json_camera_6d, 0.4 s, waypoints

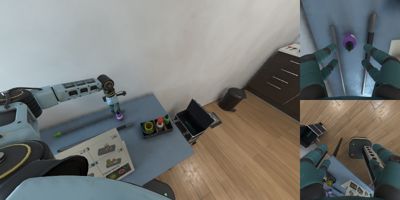R 500 251 184, 0 67 75, -25 72 -65, 88, tips 19 -52 131, 19 52 131, -19 52 131, -19 -52 131. L -234 56 692, 0 67 74, 37 69 -62, 52, tips 19 34 131, 19 -34 131, -19 -34 131, -19 34 131. Base. Head 18 48. Camera 1499, 0 -67 -74
{"right": {"position": [0.500, 0.251, 0.184], "rotation": [0.969, 0.186, -0.161, -0.246, 0.723, -0.645], "gripper": 0.088, "thumb": [0.019, -0.052, 0.131], "index": [0.019, 0.052, 0.131], "middle": [-0.019, 0.052, 0.131], "ring": [-0.019, -0.052, 0.131]}, "left": {"position": [-0.234, 0.056, 0.692], "rotation": [0.930, -0.274, 0.244, 0.367, 0.689, -0.625], "gripper": 0.052, "thumb": [0.019, 0.034, 0.131], "index": [0.019, -0.034, 0.131], "middle": [-0.019, -0.034, 0.131], "ring": [-0.019, 0.034, 0.131]}, "base": [0.000, 0.000, 0.000], "head": [0.312, 0.839]}

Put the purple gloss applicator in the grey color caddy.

{"right": {"position": [0.501, 0.251, 0.184], "rotation": [0.969, 0.185, -0.162, -0.246, 0.723, -0.645], "gripper": 0.088, "thumb": [0.019, -0.052, 0.131], "index": [0.019, 0.051, 0.131], "middle": [-0.019, 0.051, 0.131], "ring": [-0.019, -0.053, 0.131]}, "left": {"position": [-0.235, 0.062, 0.699], "rotation": [0.930, -0.273, 0.247, 0.369, 0.691, -0.622], "gripper": 0.052, "thumb": [0.019, 0.033, 0.131], "index": [0.019, -0.032, 0.131], "middle": [-0.019, -0.033, 0.131], "ring": [-0.019, 0.032, 0.131]}, "base": [0.000, 0.000, 0.000], "head": [0.311, 0.839]}
